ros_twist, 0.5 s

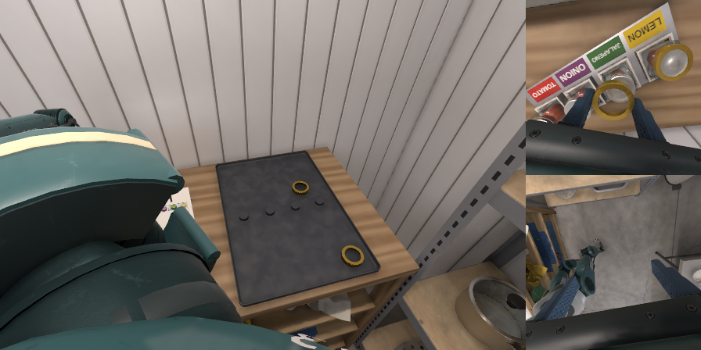R 112 -427 437, 0 0 -100, -34 -94 0, 110. L 41 755 133, 0 -1 -100, -69 72 0, 57. Base. Head 50 42. Camera 83 64 633, 48 57 -67, 77 -64 0

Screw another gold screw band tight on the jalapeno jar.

right_twist: {linear: {x: 0.000, y: 0.000, z: 0.000}, angular: {x: 0.00, y: 0.00, z: 0.00}}
right_gripper: {position: 0.110}
left_twist: {linear: {x: -0.022, y: 0.014, z: -0.010}, angular: {x: 0.00, y: 0.00, z: 0.11}}
left_gripper: {position: 0.046}
cmd_vel: {linear: {x: 0.000, y: 0.000}, angular: {z: 0.000}}
head: {pan: 0.00, tilt: 0.00}
